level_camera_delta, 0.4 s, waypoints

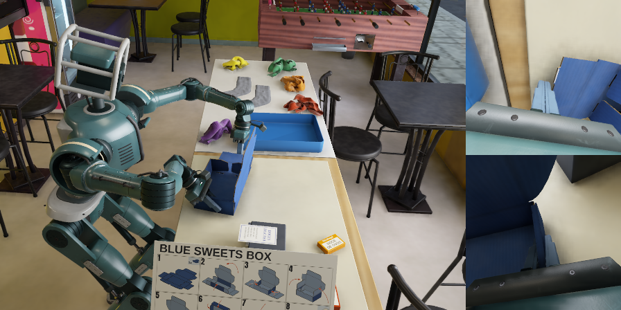R -26 924 1114, 69 72 -12, -26 9 -96, 9. L 54 936 1460, -7 97 -24, -24 -25 -94, 0. Base. Camera 964, 2 54 84, 100 -3 0

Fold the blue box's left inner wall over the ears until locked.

R502512499491500500491 L493480472498500501505 B500500500
